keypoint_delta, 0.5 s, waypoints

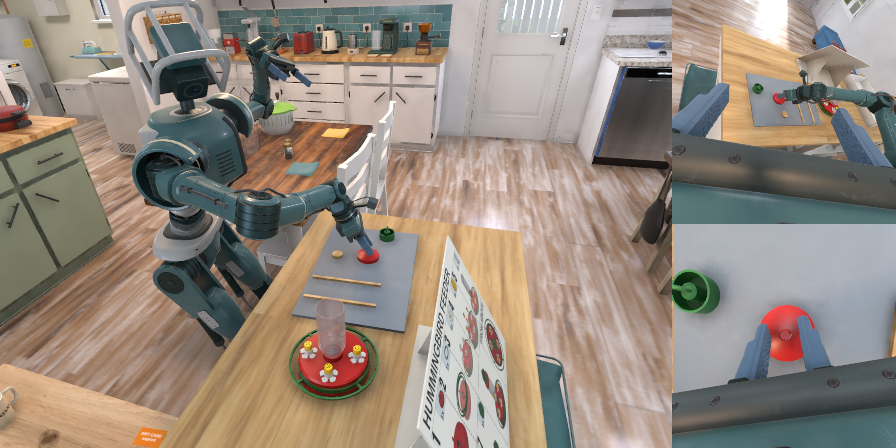R 65 672 950, 47 88 1, 3 0 -100, 30. L -141 279 1336, 66 38 -65, -55 -34 -76, 110. Base. Camera 718, -2 53 85, 100 4 0

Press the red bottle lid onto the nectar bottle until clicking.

R499500500502501470500501530 L500500500 B500500500
